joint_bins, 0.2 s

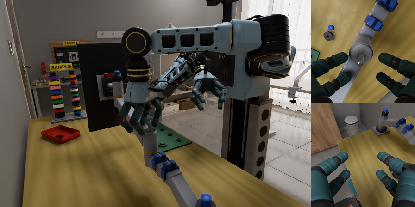R joints 51 6 -68 132 29 -82 126, 309 175 986, 37 75 -56, 90 -44 0, 48, tips 19 -32 131, 19 32 131, -19 32 131, -19 -32 131. L joints 110 30 -109 65 -70 89 62, 583 210 966, 0 -1 -100, 87 50 0, 44, tips 19 30 114, 19 -30 114, -19 -27 113, -19 30 115. Torso joints 616. Base. Camera 794 665 1180, -47 -84 -27, -87 49 -4

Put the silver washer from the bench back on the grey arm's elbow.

128 129 129 128 129 129 127 111 128 128 128 128 128 128 128 128 128 128 128 128 130 125 129 122 130 133 126 176 128 135 136 128 121 136 128 119 135 128 135 136 128 128 128 128
